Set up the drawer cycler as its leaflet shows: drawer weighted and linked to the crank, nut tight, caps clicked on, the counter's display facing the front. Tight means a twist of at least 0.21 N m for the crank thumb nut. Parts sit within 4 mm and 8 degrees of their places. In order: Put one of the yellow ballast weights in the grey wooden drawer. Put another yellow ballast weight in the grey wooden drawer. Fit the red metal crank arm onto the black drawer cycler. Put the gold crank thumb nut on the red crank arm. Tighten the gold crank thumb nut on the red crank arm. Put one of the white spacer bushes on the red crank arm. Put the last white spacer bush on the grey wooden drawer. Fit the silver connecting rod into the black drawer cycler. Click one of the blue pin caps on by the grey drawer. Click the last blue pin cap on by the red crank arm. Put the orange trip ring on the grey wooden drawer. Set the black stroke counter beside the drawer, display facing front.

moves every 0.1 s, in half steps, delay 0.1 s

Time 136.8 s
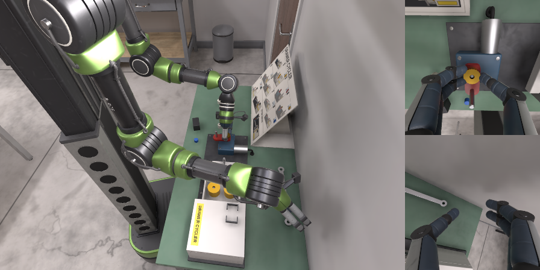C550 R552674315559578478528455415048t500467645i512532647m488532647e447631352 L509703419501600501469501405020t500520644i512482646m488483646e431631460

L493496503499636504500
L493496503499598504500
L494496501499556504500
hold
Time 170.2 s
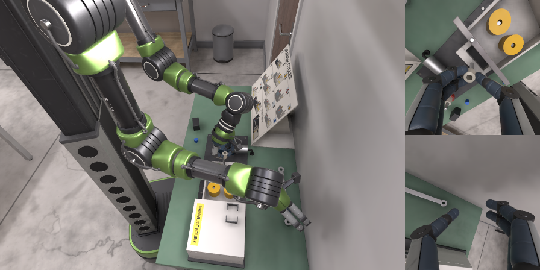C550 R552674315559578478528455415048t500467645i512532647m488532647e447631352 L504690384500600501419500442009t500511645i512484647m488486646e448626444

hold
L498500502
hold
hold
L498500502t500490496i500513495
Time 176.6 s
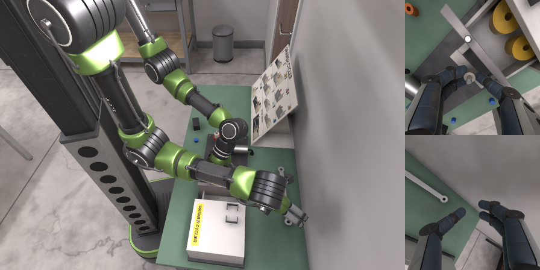C550 R553681317563577487551447432022t500480645i512519646m488519647e449631351 L501700364505600500419504442014t500514645i512482646m488484646e452621433

R505564519466412506500t500508498i500493498m500493498 L510402561492486488500i500501499
R504564521466414506500t500499502i500499501m500499501 L517416600485476483500t500504500i500502500
R507560519466418506500t500502500i500497500m500497500 L524436630480468476500i500501500
R505556519470426507500t500510497i500492498m500492498 L526458651475462471500t500503501m500499501
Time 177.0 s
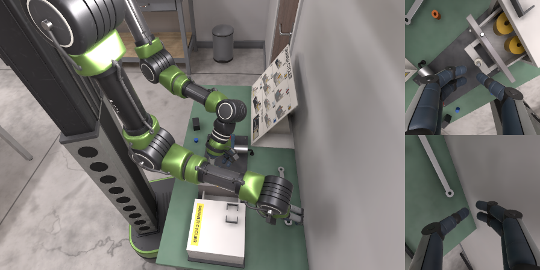C550 R554691320563578503576440474011t500486644i512514645m488514645e453631349 L503686371510599497423506437017t500516644i512482646m488483646e445626442

R505548515475436506500t500501500i500499500m500499500 L529468659473460469500
R502540511481452505500t500496502i500503501m500503501 L531472662473460467500
R501532508485466504500i500505502 L531472660475460467500
R499522504 L528474653475460469500
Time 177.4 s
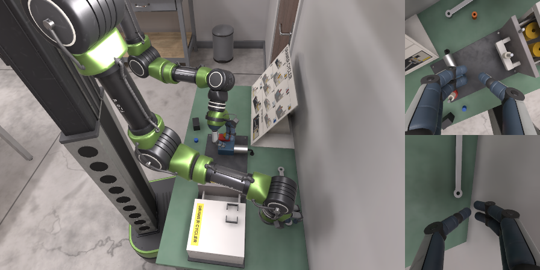C550 R555700323557581514580442513007t500487644i512512645m488512646e458630348 L508679395527595486439506421020t500519645i512482646m488482647e428631459

R500512502 L526476643477462470500
R498506502498496500500 L523480624480466474500
R498504502 L520484605484472477500
L515488580489480484500
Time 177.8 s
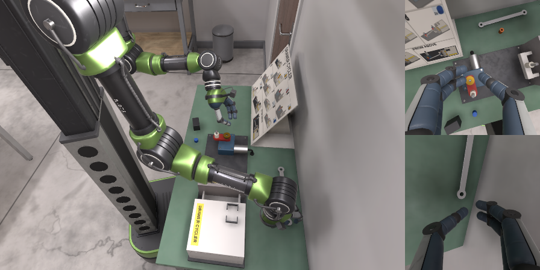C550 R555703323555582515579443521014t500484645i512515647m488515646e459630348 L513675418545587481457503410020t500519645i512482646m488482647e411631466

L510492557492486488500
L504496533
hold
L499498506500498498500
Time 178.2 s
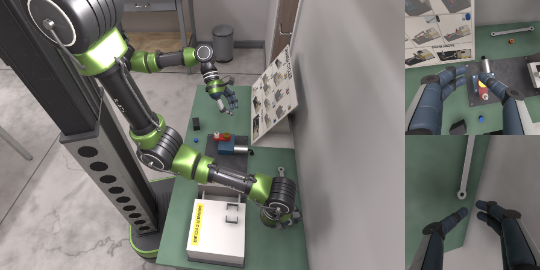C550 R555704323555582515579443522014t500484645i512515647m488515646e459630348 L515674429553582481466500406020t500519645i512482646m488482647e406630464

hold
hold
R505506507
R512518514
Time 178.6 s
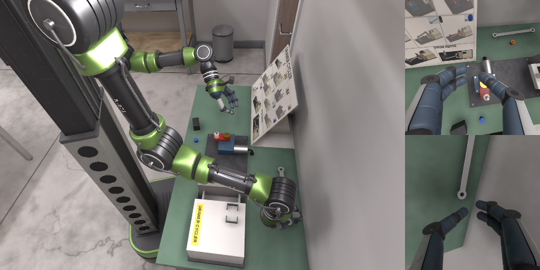C550 R555704323555582515579443522014t500484645i512515647m488515646e459630348 L515673429554582481466501406020t500519645i512482646m488482647e405630464

R523534522
R527548529
R528552525500502500500
R521550522
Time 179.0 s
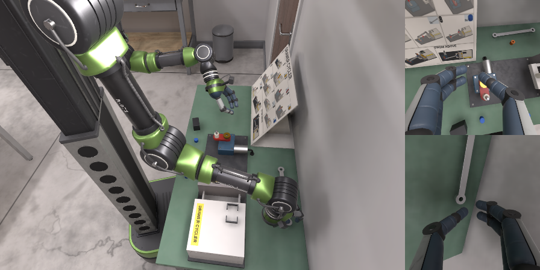C550 R558708326555582515579443522014t500484645i512515647m488515646e462629348 L515673429554582481466501406020t500519645i512482646m488482647e405630464

R510536512
R503524507
hold
hold
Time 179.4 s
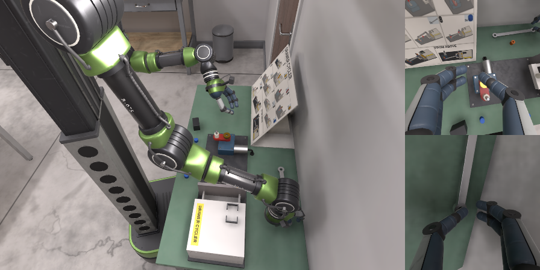C550 R561715329555582515579443521014t500484645i512515647m488515646e467628347 L516673429554582481466501406020t500519645i512482646m488482647e405630464

hold
hold
hold
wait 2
R498502502t500498501
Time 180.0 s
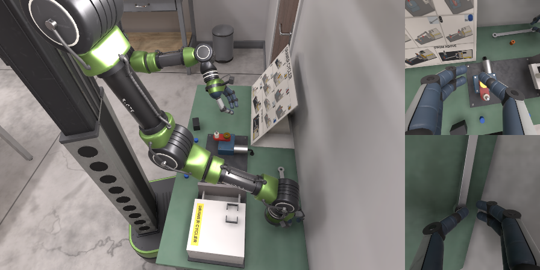C550 R561716329555582515579443521012t500485645i512515647m488515646e467628347 L515673429554582481466501406020t500519645i512482646m488482647e405630464

hold
R496502501
R494500501
R487500502t500497501
R481502503t500496501
R471502505
R462502506
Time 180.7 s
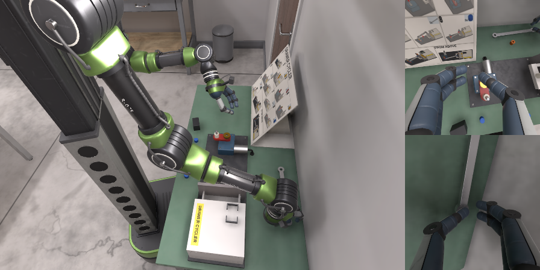C550 R560716329555582515579443521012t500486645i512515647m488515646e466628347 L516674429554582481466501406020t500519645i512482646m488482647e405630464

R458502507t500495502
R459500505
R464502506t500494502
R473500503t500499500
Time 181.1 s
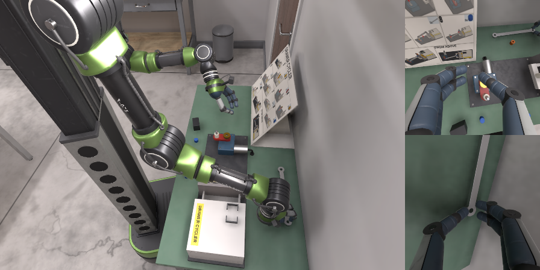C550 R554716330555582515579443521015t500483646i512515647m488515646e460629349 L515673429554582481466501406020t500519645i512482646m488482647e405630464

R481500503t500502499
Rt500503499
R494498501
hold
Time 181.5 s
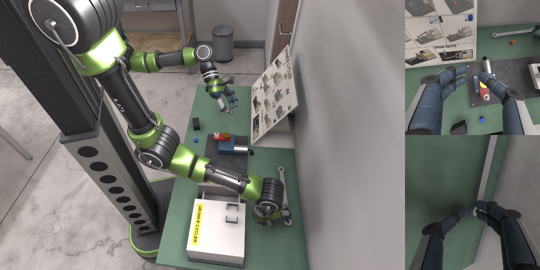C550 R551716330555582515579443521015t500483646i512515647m488515646e457630350 L515673429554582481466501406020t500519645i512482646m488482647e405630464

hold
hold
R502482502498490498500
R505468505496480497500
R512466510493462493500
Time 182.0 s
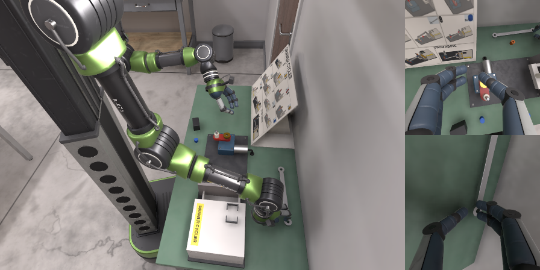C550 R551716330555582515579443522014t500484646i512515647m488515646e456630350 L515673429554582481466501406020t500519645i512482646m488482647e405630464

R518474513490444490500
R526486517486426487500
R529492519482414487500
R531496522482408485500
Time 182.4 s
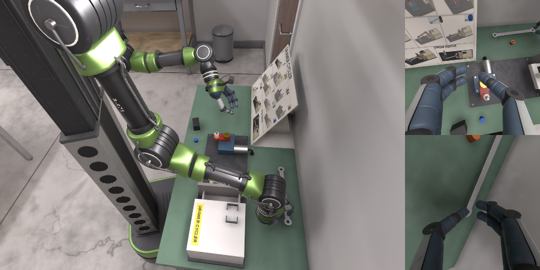C550 R554712332553580526567441545014t500484646i512515647m488515646e457630350 L515673429554582481466501406020t500519645i512482646m488482647e405630464

R533496522482406485500
R533496522482408485500
R531496522482410485500
R527496519484420487500
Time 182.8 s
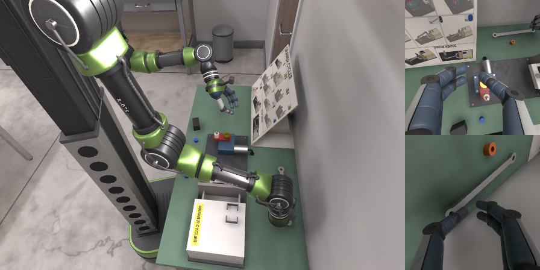C550 R559711336542580543530443576014t500484646i512515647m488515646e462629348 L516673429554582481466501406020t500519645i512482646m488482647e405630464

R524496516486432487500
R518498513490448490500
R512498510493462493500
R507500505495478495500
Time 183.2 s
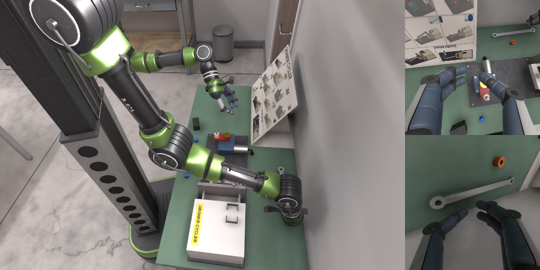C550 R563711339528581551493448585014t500484646i512515647m488515646e468628347 L515673429554582481466501406020t500519645i512482646m488482647e405630464

R502502502
R500502502
R498502502
R498500502500500500500
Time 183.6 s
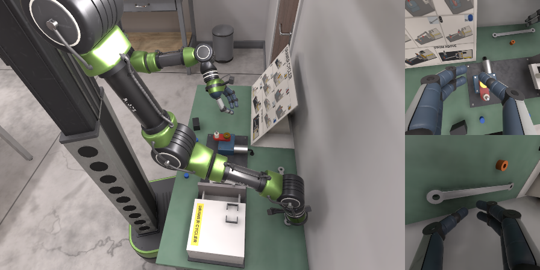C550 R564711340524582552484450585014t500484646i512515647m488515646e469627347 L515673429554582481466501406020t500519645i512482646m488482647e405630464

hold
hold
R498506500
R498514502
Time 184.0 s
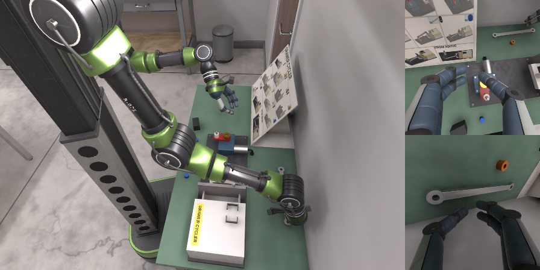C550 R564712340524582552484450585014t500484646i512515647m488515646e469627347 L515673429554582481466501406020t500519645i512482646m488482647e405630464

R500526502
R499532504
R499528504
R495520503
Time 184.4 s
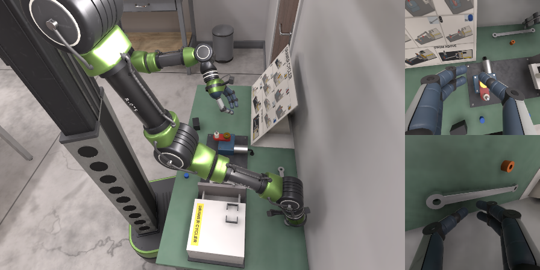C550 R564716340524582552484450585014t500484646i512515647m488515646e471626347 L515673429554582481466501406020t500519645i512482646m488482647e405630464

R494508501
R490502500
R486500502
R479498502
